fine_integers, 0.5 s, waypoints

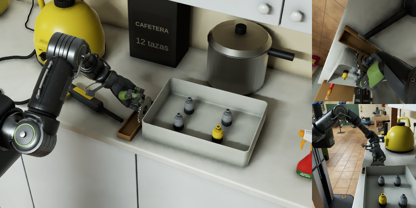R 504 -255 84, -3 -100 -1, 38 0 -93, 20, tips 18 26 98, 20 74 98, 6 49 69, -12 46 61, -26 44 57. Camera -658 -868 1222, 68 33 -65, 44 -90 0
50448,-25478,8374,4292,20242,-20188,2011,1814,2557,9786,2024,7437,9771,613,4940,6923,-1180,4620,6126,-2592,4359,5667

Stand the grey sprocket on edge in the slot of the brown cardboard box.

50432,-25667,8355,4412,20599,-19819,2041,1836,2604,9789,2022,7475,9763,614,4944,6939,-1181,4634,6212,-2587,4354,5706
